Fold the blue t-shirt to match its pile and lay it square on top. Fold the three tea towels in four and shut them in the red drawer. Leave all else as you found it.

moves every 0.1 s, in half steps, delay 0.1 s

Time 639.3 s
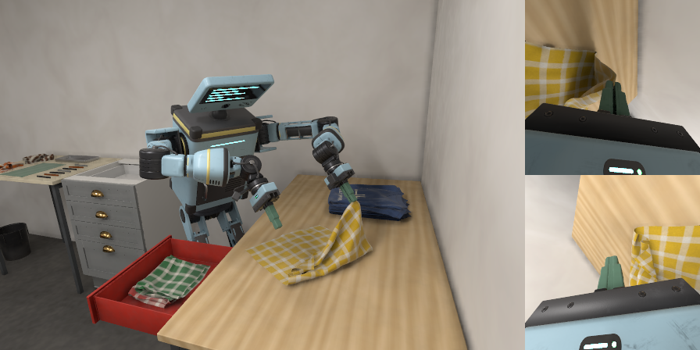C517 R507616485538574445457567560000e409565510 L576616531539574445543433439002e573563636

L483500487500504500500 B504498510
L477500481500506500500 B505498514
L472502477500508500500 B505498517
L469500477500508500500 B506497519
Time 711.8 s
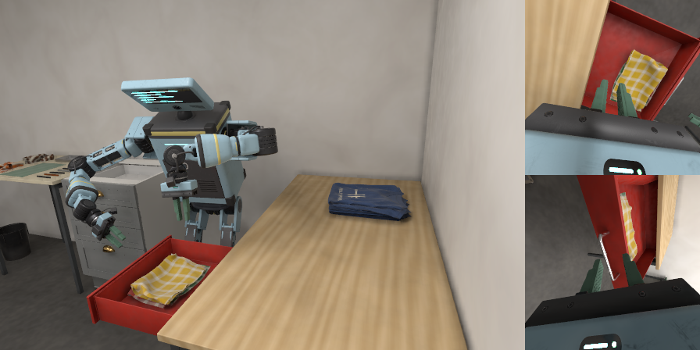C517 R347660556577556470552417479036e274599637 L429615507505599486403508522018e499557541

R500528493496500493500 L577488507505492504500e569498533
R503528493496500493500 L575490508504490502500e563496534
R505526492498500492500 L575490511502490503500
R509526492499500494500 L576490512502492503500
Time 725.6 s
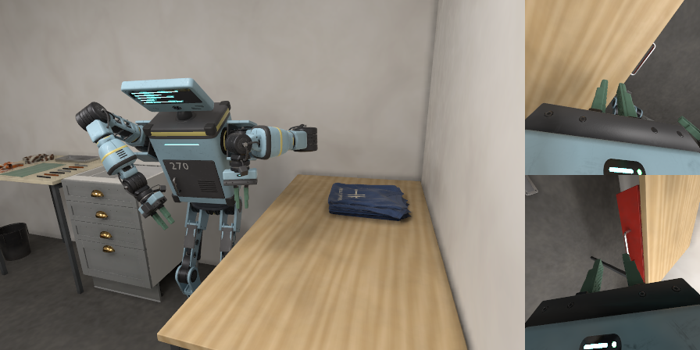C517 R401639549560577476571436472036e329532581 L476609514500600492400500503018e537562566

hold
hold
R500500500500500500540 L500500500500500500540
R500500500500500500540 L500500500500500500540
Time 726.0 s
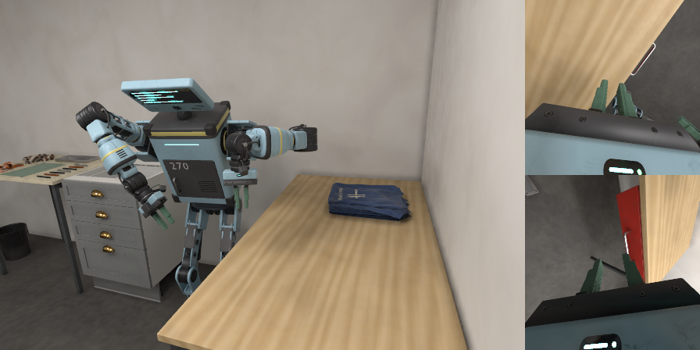C517 R401639550560577477571436472037e329532581 L476609514500600492400500503023e537562566

R500500500500500500540 L500500500500500500540
R500500500500500500540 L500500500500500500540
R500500500500500500540 L500500500500500500540
R500500500500500500530 L500500500500500500540
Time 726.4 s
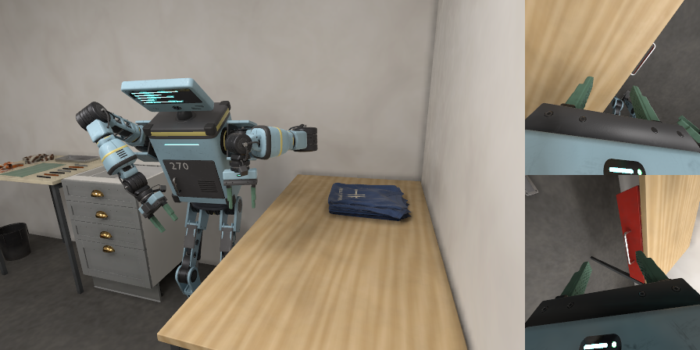C517 R401639550560577477571436472094e330532581 L476609514500600492400500503081e537562566

L500500500500500500529
hold
hold
hold
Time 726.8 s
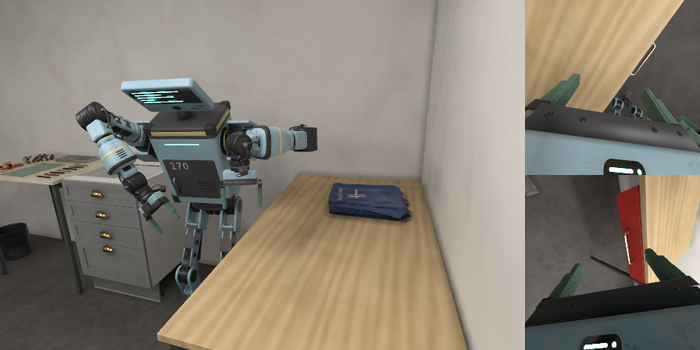C517 R401639550560577477571436472110e330532581 L476609514500600492400500503110e537562566

hold
hold
hold
hold
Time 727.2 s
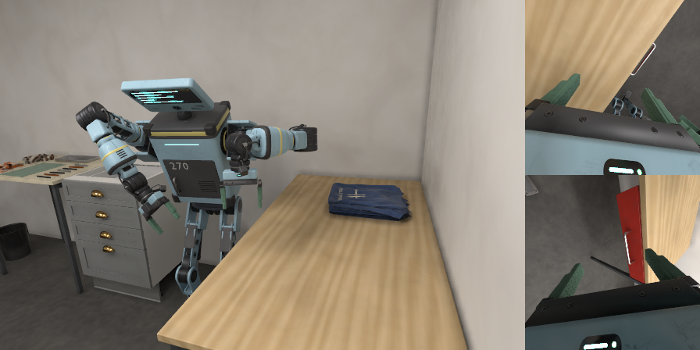C517 R401639550560577477571436472110e330532581 L476609514500600492400500503110e537562566

hold
hold
hold
hold
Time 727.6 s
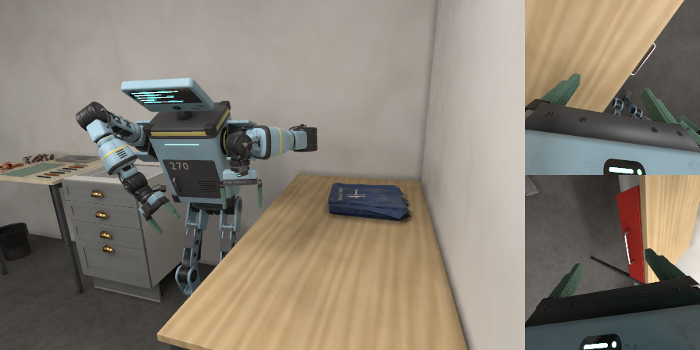C517 R401639550560577477571436472110e330532581 L476609514500600492400500503110e537562566

done
